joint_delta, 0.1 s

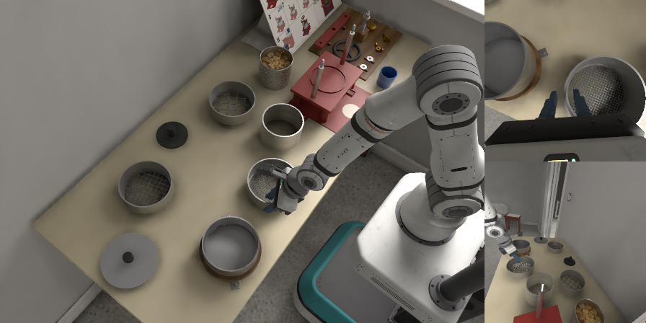R joints -35 21 140 -155 5 -21, 412 241 811, 35 20 -92, 50 -86 0, 31. Torso joints 423. Camera 170 702 1879, 31 -41 -86, -76 -65 4

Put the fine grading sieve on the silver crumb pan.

R496520498487517527469
